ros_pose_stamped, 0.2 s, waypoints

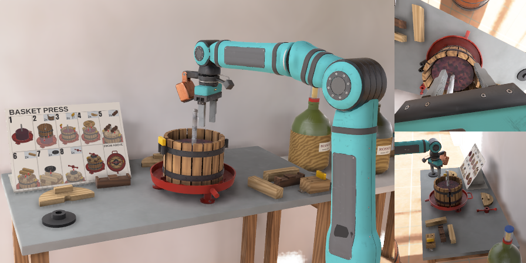R 665 36 275, -1 0 -100, -46 89 0, 64. Base. Camera -639 972 660, 80 -55 -26, -56 -83 4
pose: {position: {x: 0.6651, y: 0.0357, z: 0.2747}, orientation: {x: 0.237, y: -0.972, z: -0.002, w: 0.003}}
gripper: {position: 0.0639}
base: {forward: 0.0000, left: 0.0000, turn_left: 0.000}

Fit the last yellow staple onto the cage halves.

pose: {position: {x: 0.6361, y: -0.0238, z: 0.2696}, orientation: {x: 0.125, y: -0.992, z: 0.002, w: 0.002}}
base: {forward: 0.0000, left: 0.0002, turn_left: 0.000}
